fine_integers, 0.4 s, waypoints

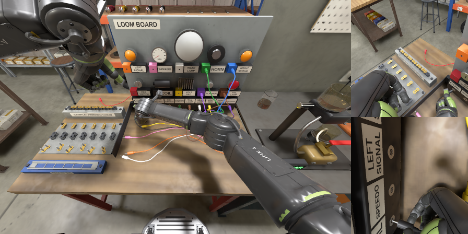R 613 216 47, 65 72 -26, 1 -34 -94, 0, tips 18 35 106, 18 56 109, 7 45 63, -10 43 56, -22 42 51. L 439 188 318, 31 -27 -91, -33 -93 16, 11, tips 18 -28 106, 17 -65 108, 7 -44 74, -10 -40 66, -22 -39 59. Base. Head 0 47. Camera 103 3 539, 68 0 -73, 0 -100 0
61294,21619,4674,-18270,4651,-6781,32,1781,3532,10644,1844,5616,10850,671,4510,6319,-983,4291,5619,-2181,4177,5128,43946,18796,31759,28386,-4387,5166,1115,1752,-2824,10634,1747,-6511,10763,662,-4368,7398,-981,-4039,6590,-2162,-3860,5938,0,0,0,-3,8215

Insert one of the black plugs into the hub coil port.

61493,20819,5074,-18264,4619,-6809,0,1959,5067,9800,2203,4098,9882,672,4440,6270,-993,4315,5605,-2099,4085,5209,43950,18782,31787,28399,-4412,5201,1056,1760,-2898,10637,1718,-6545,10758,661,-4371,7410,-984,-4041,6572,-2122,-3894,5951,0,8,3,19,8215
